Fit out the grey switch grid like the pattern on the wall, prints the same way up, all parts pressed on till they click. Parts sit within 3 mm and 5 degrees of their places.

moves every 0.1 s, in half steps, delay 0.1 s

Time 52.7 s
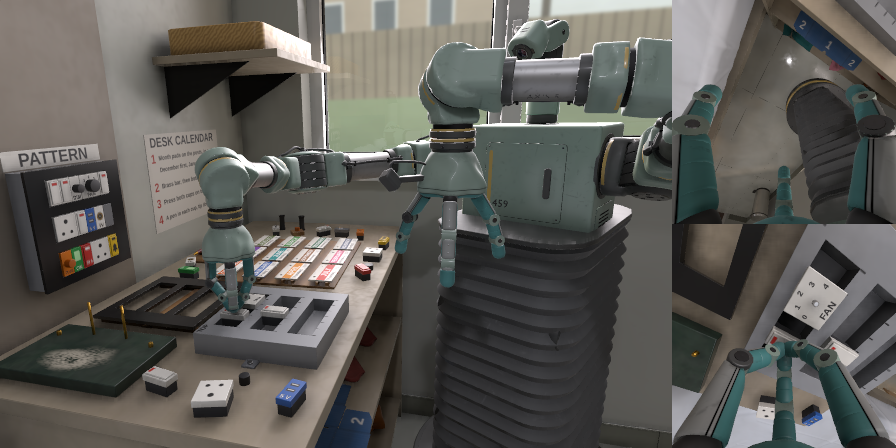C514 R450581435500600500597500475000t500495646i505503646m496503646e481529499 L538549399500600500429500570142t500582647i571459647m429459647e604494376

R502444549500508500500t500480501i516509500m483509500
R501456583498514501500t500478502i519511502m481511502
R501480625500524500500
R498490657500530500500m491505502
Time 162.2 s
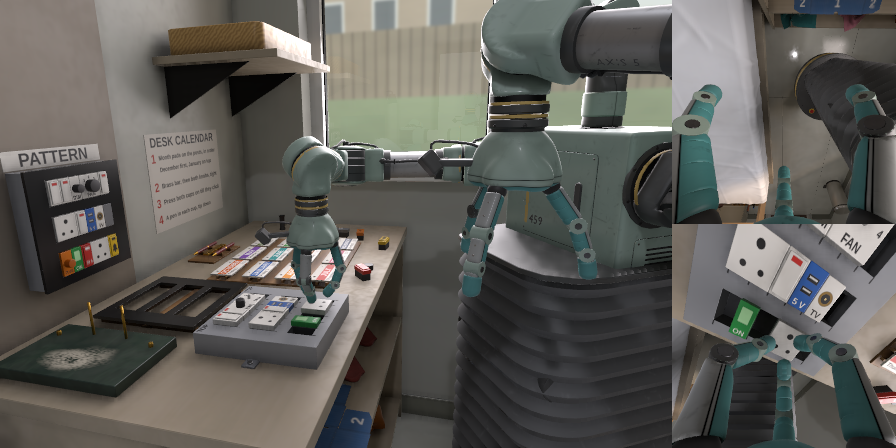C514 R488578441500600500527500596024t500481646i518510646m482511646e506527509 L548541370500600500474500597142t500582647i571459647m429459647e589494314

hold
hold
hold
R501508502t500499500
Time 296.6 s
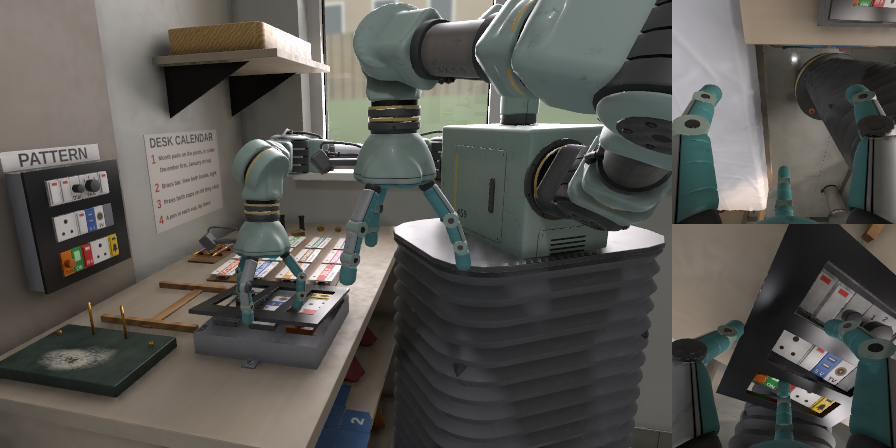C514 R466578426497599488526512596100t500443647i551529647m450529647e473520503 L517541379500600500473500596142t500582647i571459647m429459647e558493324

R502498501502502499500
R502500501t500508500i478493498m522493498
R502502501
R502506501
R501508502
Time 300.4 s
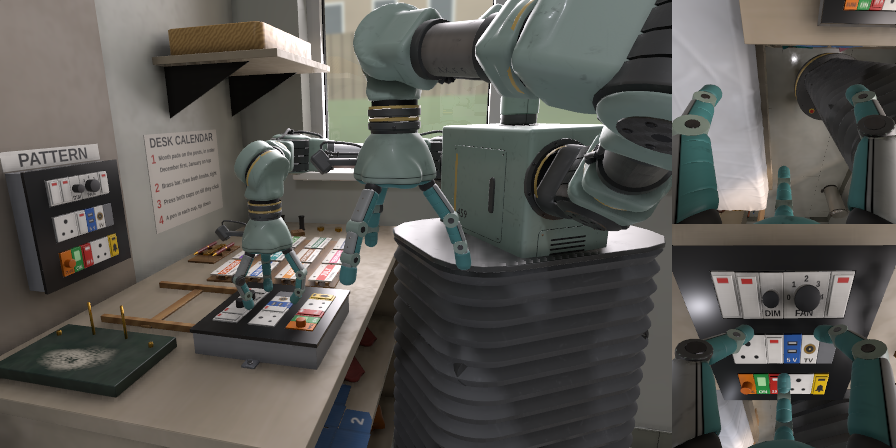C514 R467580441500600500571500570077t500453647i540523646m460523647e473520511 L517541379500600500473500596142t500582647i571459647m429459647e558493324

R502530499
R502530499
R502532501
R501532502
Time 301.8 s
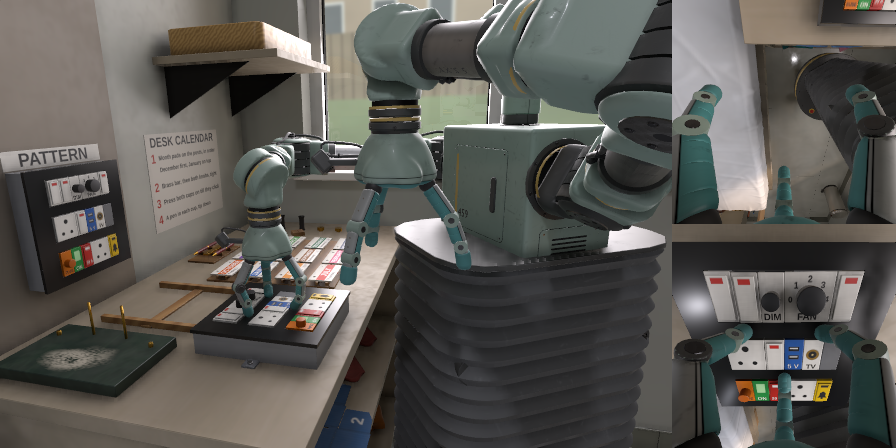C514 R466582441501600501571499570087t500447647i544525648m454525648e473522510 L516541379500600500473500596142t500582647i571459647m429459647e558493324

R506416536t500498500i505502500m492503500
R511408566t500501500i501501499m501501499
R513412607m504500498
R514410633
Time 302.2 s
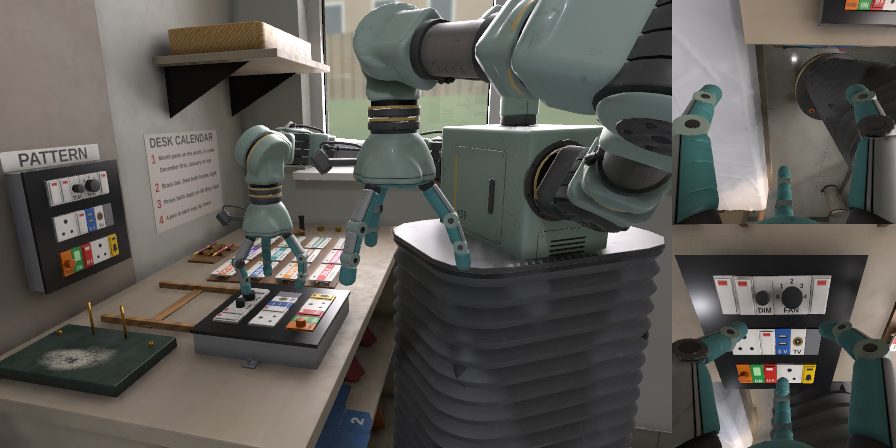C514 R467570448499600500571500570091t500446647i546526647m453526647e474514518 L517541379500600500473500596142t500582647i571459647m429459647e558493324

R512414642
R513422632
R512442599
R508460564
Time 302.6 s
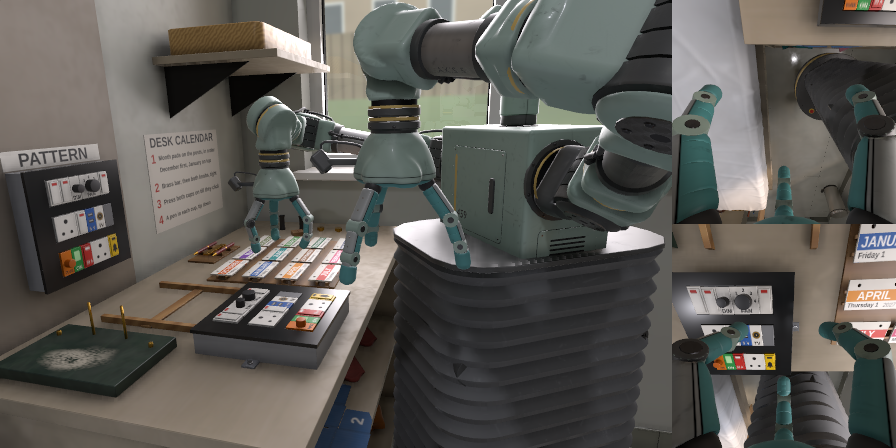C514 R469558469499600500571501570090t500447647i546526647m454526646e481507538 L517541380500600500473500596142t500582647i571459647m429459647e558493324

R506478534
hold
hold
hold
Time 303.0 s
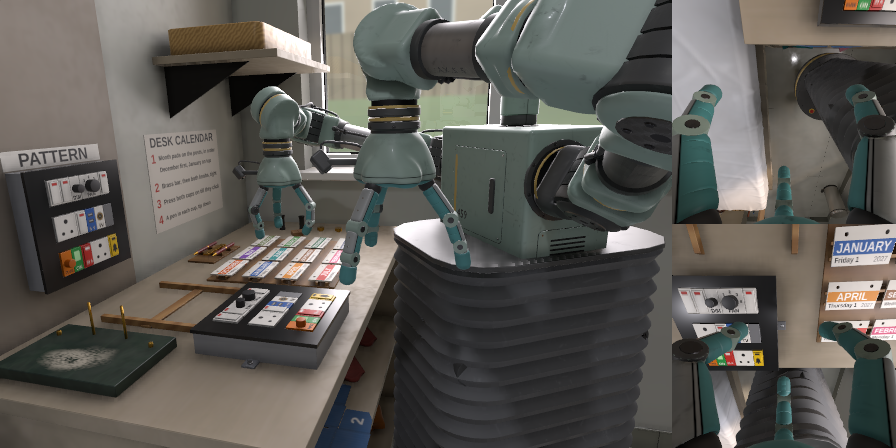C514 R469555473500600500571500570090t500447647i546526647m454526646e482505541 L517541379500600500473500596142t500582647i571459647m429459647e558493324

hold
hold
hold
R501498498
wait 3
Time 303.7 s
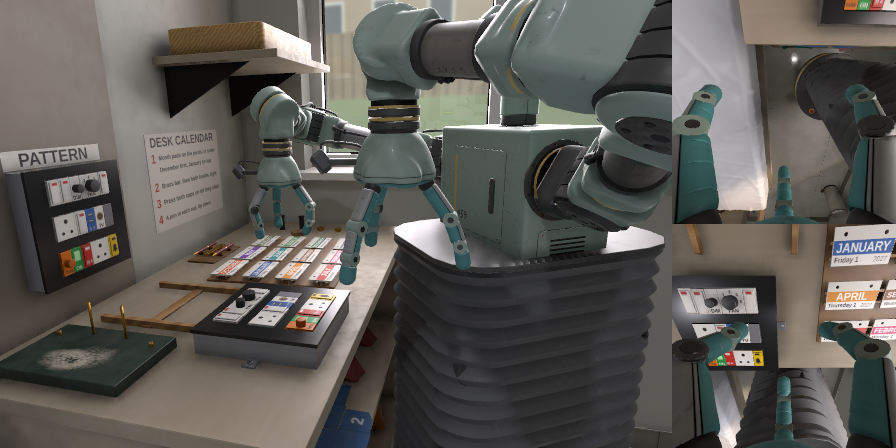C514 R469555472500600500571500570090t500447647i546526647m454526646e482505541 L517541379500600500473500596142t500582647i571459647m429459647e558493324

hold
hold
R502498501
hold
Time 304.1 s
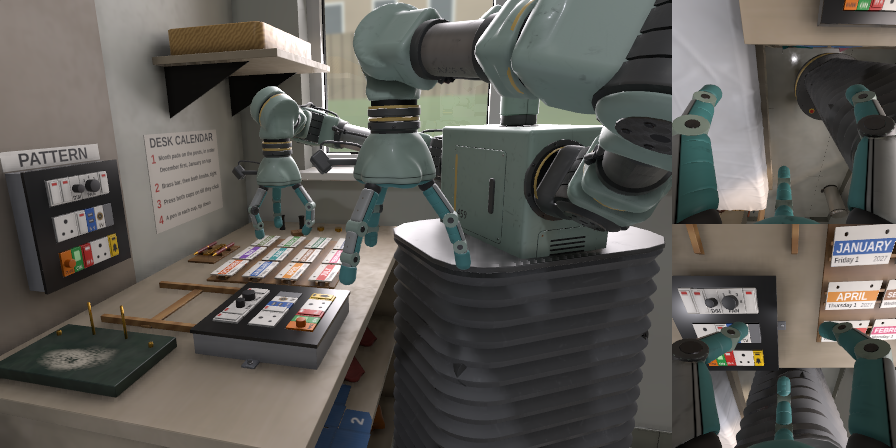C514 R469555472500600500571500570090t500447647i546526647m454526646e482505541 L517541379500600500473500596142t500582647i571459647m429459647e558493324

hold
hold
hold
hold
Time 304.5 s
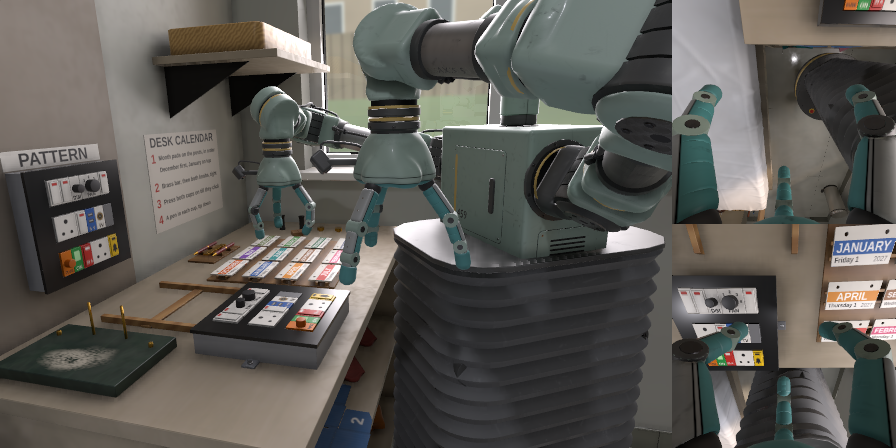C514 R469555472500600500571500570090t500447647i546526647m454526646e482505541 L517541379500600500473500596142t500582647i571459647m429459647e558493324

done
